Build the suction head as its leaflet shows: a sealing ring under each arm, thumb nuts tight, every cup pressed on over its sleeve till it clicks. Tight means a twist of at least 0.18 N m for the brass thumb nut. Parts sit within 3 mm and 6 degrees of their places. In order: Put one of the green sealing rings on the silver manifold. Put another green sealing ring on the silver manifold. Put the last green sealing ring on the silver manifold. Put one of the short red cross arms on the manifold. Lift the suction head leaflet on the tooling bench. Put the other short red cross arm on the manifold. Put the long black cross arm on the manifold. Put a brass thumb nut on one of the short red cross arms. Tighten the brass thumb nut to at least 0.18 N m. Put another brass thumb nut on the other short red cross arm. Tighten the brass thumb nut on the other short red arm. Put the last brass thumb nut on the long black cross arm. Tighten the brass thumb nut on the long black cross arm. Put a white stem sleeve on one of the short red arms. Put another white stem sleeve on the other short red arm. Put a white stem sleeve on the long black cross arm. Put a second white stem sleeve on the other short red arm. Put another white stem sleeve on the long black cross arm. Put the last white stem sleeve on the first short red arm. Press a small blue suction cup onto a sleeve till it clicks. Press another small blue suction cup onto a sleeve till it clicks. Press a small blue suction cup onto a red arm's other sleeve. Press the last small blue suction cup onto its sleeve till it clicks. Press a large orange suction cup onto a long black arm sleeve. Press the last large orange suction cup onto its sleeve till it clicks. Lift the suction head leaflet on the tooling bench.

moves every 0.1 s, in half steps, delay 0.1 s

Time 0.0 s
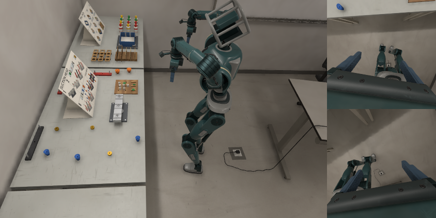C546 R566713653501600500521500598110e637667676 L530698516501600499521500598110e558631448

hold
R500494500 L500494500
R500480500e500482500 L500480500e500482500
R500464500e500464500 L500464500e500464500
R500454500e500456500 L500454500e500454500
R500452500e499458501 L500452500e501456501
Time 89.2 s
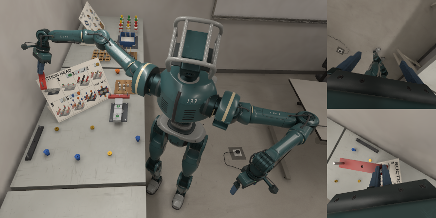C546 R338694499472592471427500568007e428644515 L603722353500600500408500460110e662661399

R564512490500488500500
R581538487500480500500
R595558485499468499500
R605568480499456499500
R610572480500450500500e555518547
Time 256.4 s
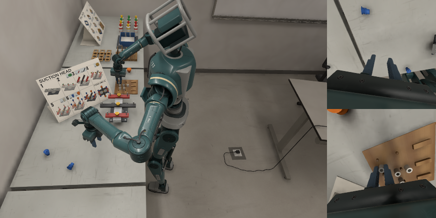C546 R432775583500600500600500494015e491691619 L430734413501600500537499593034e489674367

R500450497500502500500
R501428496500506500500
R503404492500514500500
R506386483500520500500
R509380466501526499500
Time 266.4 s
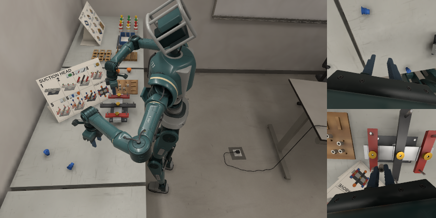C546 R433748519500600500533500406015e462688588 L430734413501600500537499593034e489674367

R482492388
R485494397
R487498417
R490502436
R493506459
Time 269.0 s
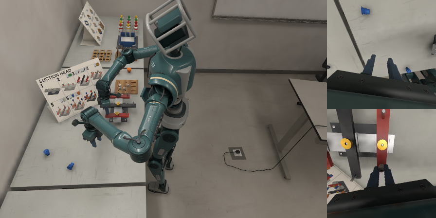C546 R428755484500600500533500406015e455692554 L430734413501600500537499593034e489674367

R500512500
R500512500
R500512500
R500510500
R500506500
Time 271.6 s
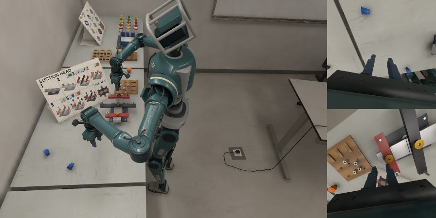C546 R438751538499600500483500402025e473690604 L430734413501600501537499593034e489674367

R521536612499534499500
R517544593500524500500
R513550566503514500500
R507546538501508499500
R503534517
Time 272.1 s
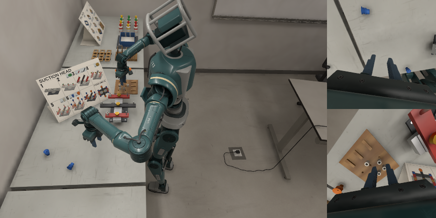C546 R443762565500600500457500410025e492691619 L430734413501600500537499593034e489674367

R500520506
hold
hold
R500500500
hold
R500506500
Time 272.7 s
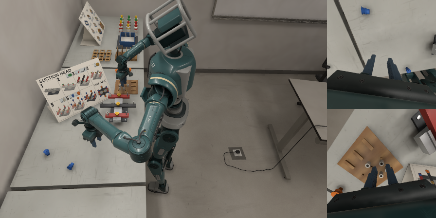C546 R443766567501600500456500410025e494693619 L430734413501600500537499593034e489674367

R500514500
R501524499500500503500
R501530499
R501530499
R499526499
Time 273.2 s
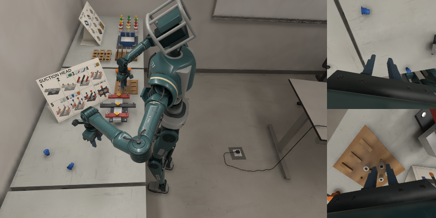C546 R444772567500600500456500410025e494695619 L430734413501600500537499593034e489674367

R499518499
R500512500
R500506500500500500496
R500504500
R500502500500500500496
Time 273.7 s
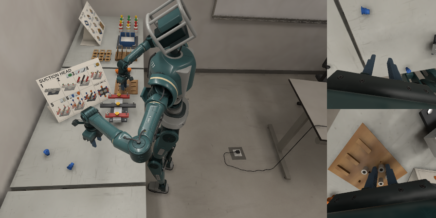C546 R444775567500600500456500410021e494697618 L430734413501600500537499593034e489674367

R500500500500500500496
R500500500500500500496
R500500500500500500496
R499500501500500500496
hold
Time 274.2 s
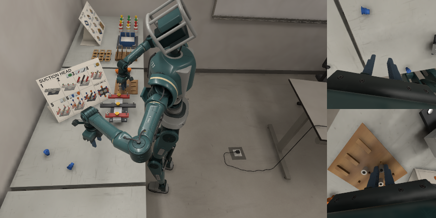C546 R444776567500600500456500410015e494697618 L430734413501600500537499593034e489674367

hold
R500500500
R500500500500500500506
hold
R500494500
R500484500e497488503
R501466499e499478507
R501444496
R494422486
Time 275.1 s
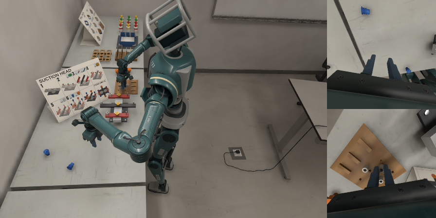C546 R443772567500600500456500410015e494694619 L430734413501600500537499593034e489674367

R486404469
R475406443
R463422421
R452446401
R447468390
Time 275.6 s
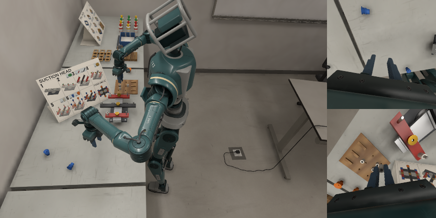C546 R439751558499600500456500410014e484688615 L430734413501600500537499593034e489674367

R447486384
R447496384
R447502387e435496398
R449504392e447496398
R455504407
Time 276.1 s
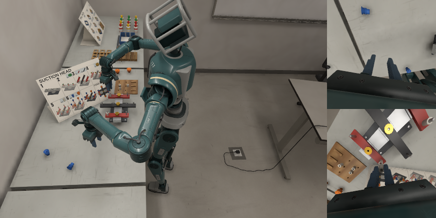C546 R424745525500600501456501410014e463688589 L430734413501600500537500593034e489674367

R463508424
R472510446
R482512467
R490510484
hold
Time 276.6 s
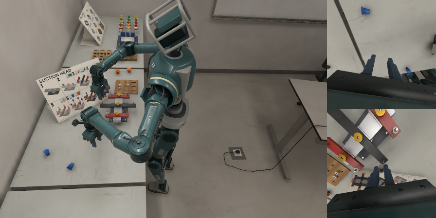C546 R415747507500600501456500410014e456688570 L430734412501600500537499593034e489674367

hold
hold
R500502500
R503504500
R503508500
R500508500
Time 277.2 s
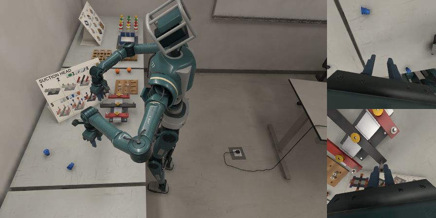C546 R415748506499600500456500410014e456689569 L430734413501600500537499593034e489674367

R500510500
R500510500
R500512500
R500512500
R500512500
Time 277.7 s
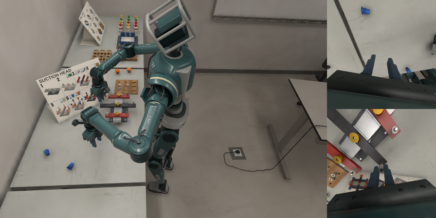C546 R415751506499600500456500410014e456690569 L430734413501600500537499593034e489674367

R500510500
R500510500
R500512500
R500512500
R500510500
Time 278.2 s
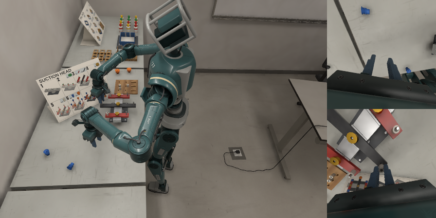C546 R415754506499600500456500410014e457692569 L430734413501600500537499593034e489674367

R500510500
R500512500
R500512500
R500512500
R500510500
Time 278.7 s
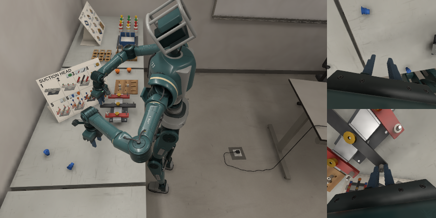C546 R415757506499600500456500410014e457693568 L430734413501600500537499593034e489674367

R500510500
hold
R500504500
hold
hold
R500502500500500500510
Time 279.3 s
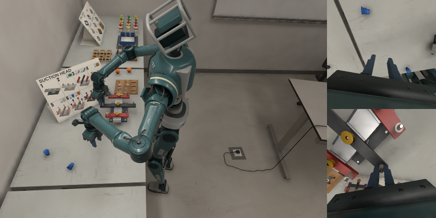C546 R415759506499600500456500410014e457694568 L430734413501600500537499593034e489674367

hold
hold
hold
R500494500
R500484500
R500468503
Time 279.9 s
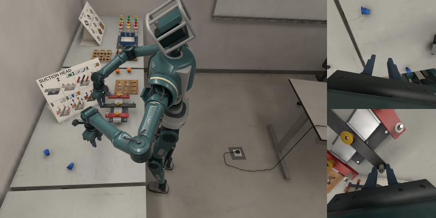C546 R415759506499600500456500410024e457694568 L430734413501600500537499593034e489674367

R501450504
R510446518
R523460545500498500500
R537480574499496499500
R545496596499496499500
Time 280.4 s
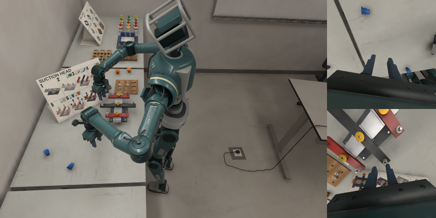C546 R417748510499600500457500410024e457689575 L430734412501600501537499593034e489674367

R552508609501494499500
R555514615501492499500
R556516616501492499500
R556516616501494499500
R556518613500494497500
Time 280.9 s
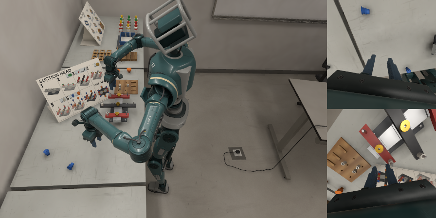C546 R431749539499600500462500408024e472689602 L430734413501600501537499593034e489674367

R556522613499492499500
R553528608500492500500
R548538602
R538546581501496499500
R527550555
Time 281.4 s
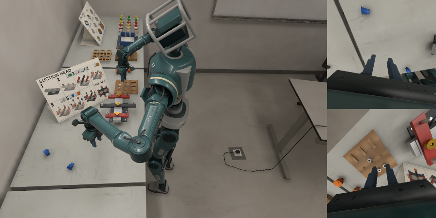C546 R445756568499600500467499406024e497688622 L430734413501600501537499593034e489674367

R515546533e523502509
R507534516
R500520506
hold
R500502500
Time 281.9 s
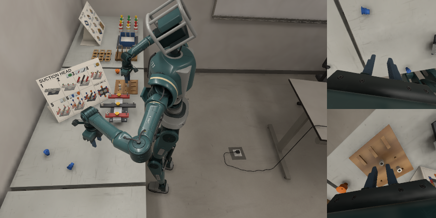C546 R449766577500600500468500405024e503689625 L430734413501600500537499593034e489674367

hold
hold
R500510500
R500520500
R501528499
R500530500
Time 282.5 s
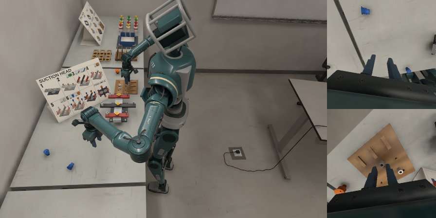C546 R450769577500600500468500405024e503690625 L430734413501600500537499593034e489674367

R500526500
R499520499
R499514499
R500508500500500500496
R500506500
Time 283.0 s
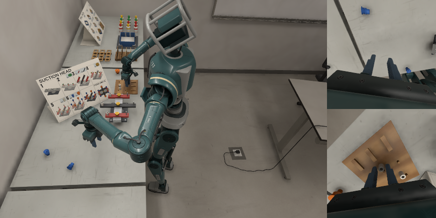C546 R450775577500600500469500405024e502692623 L430734413501600500537499593034e489674367

R500504500500500500496
hold
R500500500500500500496
hold
R500500500500500500496
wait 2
R500490500
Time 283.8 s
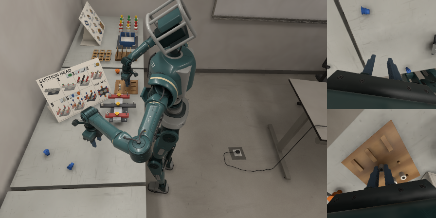C546 R450775577500600500469500405015e502693623 L430734413501600500537499593034e489674367

R500476500
R501456499
R501438493
R504420476
R506410455
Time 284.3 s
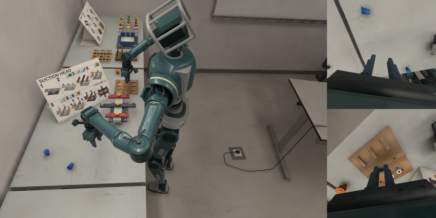C546 R450764576500600500468500405015e503690625 L430734413501600500537499593034e489674367

R509418426e459480487
R510434402e435488472
R510456388e419502456
R509472381e412510443
R510484377
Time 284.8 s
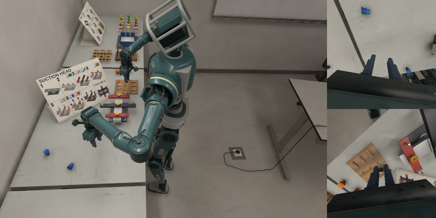C546 R452747552500600500468500405015e491686619 L430734413501600500537499593034e489674367

R513492377
R512498378
R510500377
R512502376
R512502378
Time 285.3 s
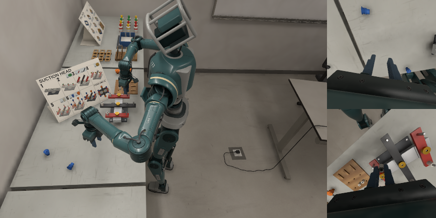C546 R455745519500600500468500405015e468691596 L430734413501600500537500593034e489674367

R510502385
R510504394
R509506412
R506506432
R503508458
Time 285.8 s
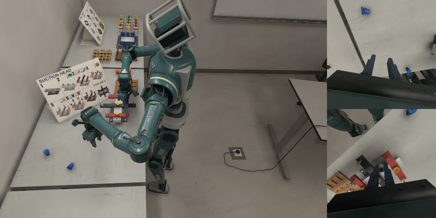C546 R458746491500600500468500405015e457695568 L430734412501600500537499593034e489674367

R501510476
R501508490
hold
hold
hold
hold
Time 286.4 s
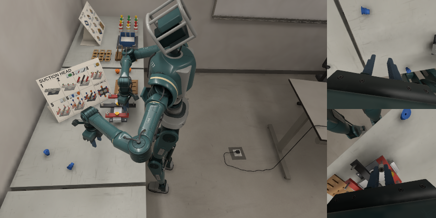C546 R458747486500600500468500405015e457696562 L430734413501600500537499593034e489674367

R499502499
R499504499
R499508499
R500510500
R500510500
R499510501
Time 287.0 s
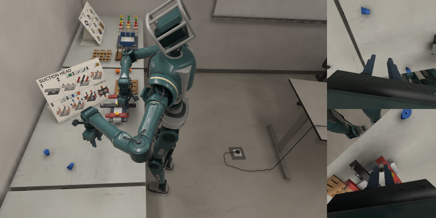C546 R458749486500600500468500405015e457696562 L430734413501600500537499593034e489674367

R499512501
R500512500
R500510500
R500510500
R500512500
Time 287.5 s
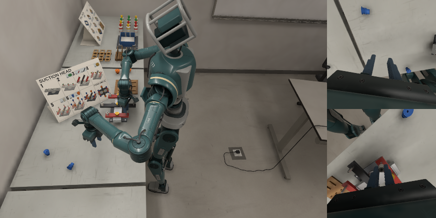C546 R458752486500600500468500405015e458698562 L430734413501600500537499593034e489674367

R500512500
R500510500
R500510500
R500512500
R500512500
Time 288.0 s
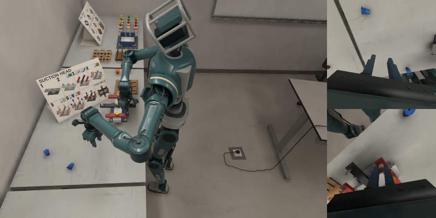C546 R458755486500600500468500405015e458699562 L430734413501600500537499593034e489674367

R500510500
R500510500
R500510500
R500508500
R500506500
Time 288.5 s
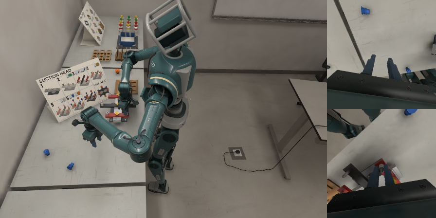C546 R458758486500600500468500405015e459700562 L430734413501600500537499593034e489674367

hold
R500500500
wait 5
R500500500500500500510
hold
hold
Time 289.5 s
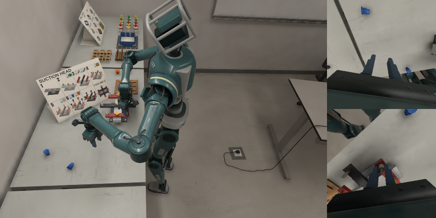C546 R458758486500600500468500405022e459700562 L430734413501600500537499593034e489674367

hold
hold
R500492500
R500480500
R499464504
R499450510
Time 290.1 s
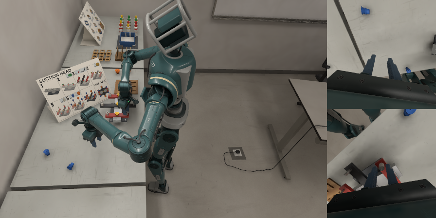C546 R458756486500600500468500405025e458700562 L430734413501600500537499593034e489674367

R491452537500502500500
R481462566500504500500
R474480596500510500500
R470492614501514499500
R467498620501516499500
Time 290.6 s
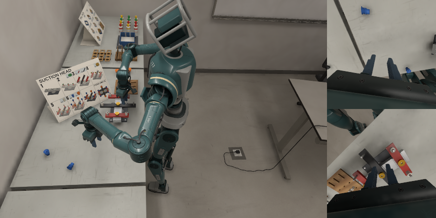C546 R454746503500600500463500407025e459694575 L430734413501600501537499593034e489674367

R467500623500516500500
R469500622500516500500
R469500622500518500500
R466504622500518500500
R467510623501518499500
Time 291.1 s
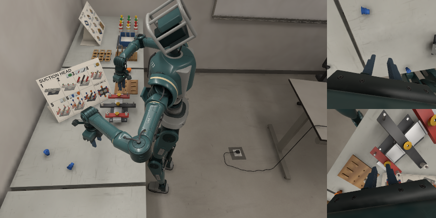C546 R445746536500600499449499414025e473691603 L430734413501600501537499593034e489674367

R467518620501516499500
R467526617500516500500
R470540609500516500500
R476552595501514501500
R481560566501508501500e523508511
